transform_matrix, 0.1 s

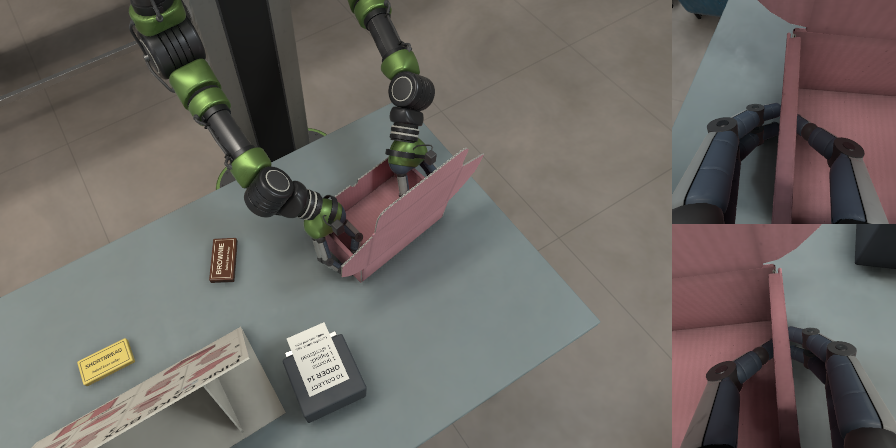R 562 -128 24, 66 5 -75, 9 -100 2, 3, tips 0 -10 143, 12 10 147, -12 10 146. L 527 106 22, 61 9 -79, 12 -99 -3, 6, tips 0 13 144, 12 -10 145, -12 -10 144. Base. Camera 944 -359 1004, -42 23 -87, 55 83 -4
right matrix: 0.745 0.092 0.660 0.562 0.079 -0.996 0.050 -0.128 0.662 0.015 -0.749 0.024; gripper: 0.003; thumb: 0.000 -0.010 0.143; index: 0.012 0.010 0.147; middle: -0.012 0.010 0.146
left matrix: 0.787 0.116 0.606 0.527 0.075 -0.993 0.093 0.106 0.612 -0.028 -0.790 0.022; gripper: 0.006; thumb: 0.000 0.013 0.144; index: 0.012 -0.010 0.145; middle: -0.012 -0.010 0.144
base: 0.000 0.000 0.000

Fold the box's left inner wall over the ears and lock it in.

right matrix: 0.720 0.113 0.685 0.558 0.083 -0.994 0.077 -0.126 0.689 0.002 -0.724 0.010; gripper: 0.000; thumb: 0.000 0.010 0.132; index: 0.012 -0.013 0.135; middle: -0.012 -0.008 0.137
left matrix: 0.726 0.118 0.678 0.529 0.071 -0.993 0.097 0.106 0.684 -0.022 -0.729 0.016; gripper: 0.000; thumb: 0.000 0.011 0.143; middle: -0.012 -0.008 0.144
